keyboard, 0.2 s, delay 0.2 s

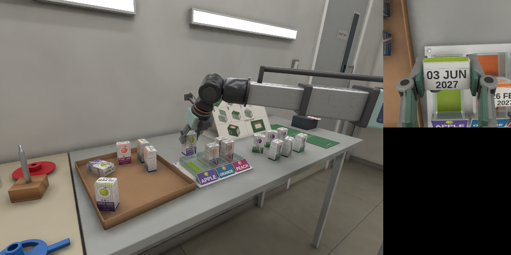R 0 267 698, -27 86 43, 84 0 55, 46. Base. Camera 386, 1 31 95, 100 -3 0

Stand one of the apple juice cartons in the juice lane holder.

> f12 x3
